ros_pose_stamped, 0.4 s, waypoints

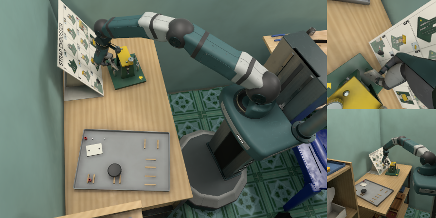R 487 -511 112, -51 -18 -84, 85 4 -52, 0, tips 15 36 123, 17 55 125, 7 45 63. Base. Camera 614 303 1083, -25 -43 -87, -93 37 8
pose: {position: {x: 0.4872, y: -0.5111, z: 0.1124}, orientation: {x: -0.646, y: -0.709, z: 0.248, w: 0.133}}
gripper: {position: 0.0000}
thumb: {thumb_x: 0.0145, thumb_y: 0.0362, thumb_z: 0.1233}
index: {index_x: 0.0172, index_y: 0.0546, index_z: 0.1251}
middle: {middle_x: 0.0067, middle_y: 0.0446, middle_z: 0.0633}
base: {forward: 0.0000, left: 0.0000, turn_left: 0.000}

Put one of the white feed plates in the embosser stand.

pose: {position: {x: 0.4898, y: -0.5100, z: 0.1224}, orientation: {x: -0.645, y: -0.710, z: 0.248, w: 0.134}}
thumb: {thumb_x: 0.0167, thumb_y: 0.0441, thumb_z: 0.1213}
index: {index_x: 0.0183, index_y: 0.0457, index_z: 0.1218}
middle: {middle_x: 0.0067, middle_y: 0.0447, middle_z: 0.0632}
base: {forward: 0.0000, left: 0.0000, turn_left: -0.001}
